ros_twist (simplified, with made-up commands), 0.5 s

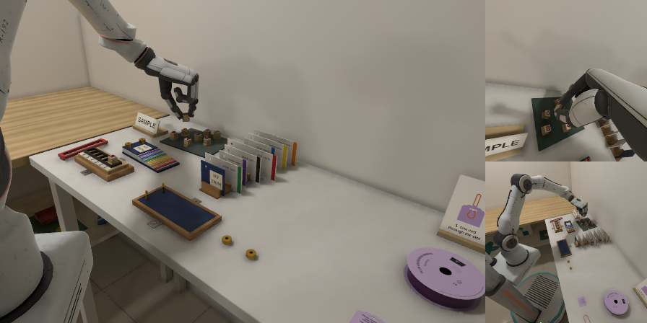R 717 -288 92, 4 -16 -99, 13 -98 16, 0, tips 32 49 177, 30 83 180, 8 57 91, -14 53 84, -30 53 77. Base. Camera -332 -272 444, 88 -17 -44, -17 -98 4

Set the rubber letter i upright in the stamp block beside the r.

twist: {linear: {x: -0.073, y: 0.082, z: 0.026}, angular: {x: -0.16, y: -0.58, z: 0.37}}
gripper: {position: 0.000}
thumb: {thumb_x: 0.000, thumb_y: 0.000, thumb_z: 0.000}
index: {index_x: 0.000, index_y: 0.000, index_z: 0.000}
middle: {middle_x: 0.000, middle_y: 0.000, middle_z: 0.000}
ring: {ring_x: 0.000, ring_y: 0.000, ring_z: 0.000}
little: {little_x: 0.000, little_y: 0.000, little_z: 0.000}
cmd_vel: {linear: {x: 0.000, y: 0.000}, angular: {z: 0.000}}
